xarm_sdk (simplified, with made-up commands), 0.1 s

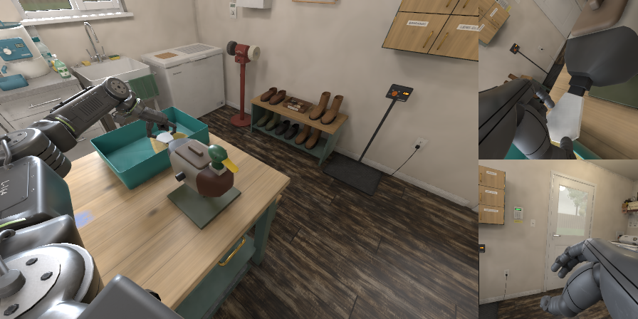R 487 -412 1079, 79 8 -61, 45 -75 48, 34, tips 12 16 104, 20 62 105, 5 62 105, -8 33 55, -18 32 50. L 511 546 1063, 3 2 -100, -71 71 -1, 29, tips 13 -12 92, 12 -71 93, 5 -38 52, -9 -36 47, -18 -35 43. Base. Head 27 42. Camera 127 39 1473, 66 33 -68, 45 -89 0
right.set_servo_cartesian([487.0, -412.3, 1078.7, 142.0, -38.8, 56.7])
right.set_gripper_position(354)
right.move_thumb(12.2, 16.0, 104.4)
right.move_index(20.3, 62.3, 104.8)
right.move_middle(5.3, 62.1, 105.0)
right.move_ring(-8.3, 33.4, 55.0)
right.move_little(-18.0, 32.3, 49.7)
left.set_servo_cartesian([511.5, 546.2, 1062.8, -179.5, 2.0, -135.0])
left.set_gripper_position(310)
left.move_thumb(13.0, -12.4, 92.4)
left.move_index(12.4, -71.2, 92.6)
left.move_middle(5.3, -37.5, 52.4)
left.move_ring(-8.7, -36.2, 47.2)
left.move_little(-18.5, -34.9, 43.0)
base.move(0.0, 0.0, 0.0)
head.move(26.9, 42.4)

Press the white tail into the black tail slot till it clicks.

right.set_servo_cartesian([487.1, -412.1, 1078.8, 142.1, -38.9, 56.7])
right.move_thumb(12.0, 15.4, 104.4)
right.move_index(20.2, 62.3, 104.8)
right.move_middle(6.1, 62.4, 105.0)
right.move_ring(-8.4, 33.4, 55.1)
right.move_little(-17.4, 32.2, 48.8)
left.set_servo_cartesian([509.8, 539.4, 1062.8, -179.5, 2.0, -135.0])
left.set_gripper_position(157)
left.move_thumb(13.1, -28.9, 85.5)
left.move_index(16.3, -49.1, 84.6)
left.move_middle(5.2, -37.6, 52.3)
left.move_ring(-8.8, -36.4, 47.0)
left.move_little(-18.2, -34.9, 42.9)
base.move(0.1, 0.0, 0.0)
